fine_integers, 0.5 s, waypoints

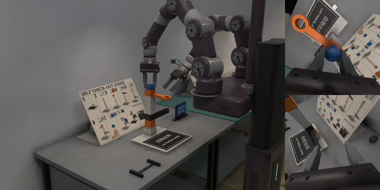R 475 -111 226, 30 68 -67, 92 -40 0, 67. L 431 113 290, 0 0 -100, 88 48 0, 39. Base. Camera -547 1308 676, 63 -73 -27, -76 -65 -1
47493,-11131,22563,-21118,-13808,-9371,6663,43058,11332,29024,-16018,-27005,-48,3916,0,0,0

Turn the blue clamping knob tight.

47500,-11108,22566,-21125,-13815,-9365,6663,43111,11448,28929,-27600,-15016,-63,3159,0,2,-1
